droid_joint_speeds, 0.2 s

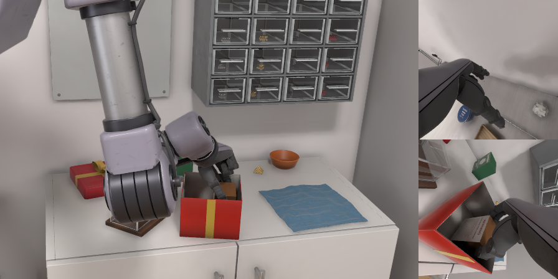R joints -18 13 101 -20 -47 6, 382 -425 82, 2 -49 -87, 100 3 0, 64, tips 15 4 125, 24 83 125, 5 83 125, -12 42 56, -28 40 51. L joints -11 -2 111 -35 -82 71, 370 352 143, 9 -4 -100, -33 -94 0, 96, tips 15 12 123, 26 -105 124, 5 -106 125, -16 -106 122, -40 -102 103. Torso joints 601. Base. Camera -756 -413 666, 93 2 -37, 5 -100 5

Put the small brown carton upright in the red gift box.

[-0.01, -0.01, -0.03, -0.02, 0.03, 0.02, 0.32, 0.000, -0.051, 0.000, 0.000, 0.030, 0.004, 0.000, 0.025, 0.005, 0.000, 0.000, 0.000, 0.000, -0.007, 0.000, 0.00, 0.00, 0.00, 0.00, 0.00, 0.00, 0.00, 0.000, 0.000, 0.000, 0.000, 0.000, 0.000, 0.000, 0.000, 0.000, 0.000, 0.000, 0.000, 0.000, 0.000, 0.000, 0.000, 0.000, 0.000, 0.00]
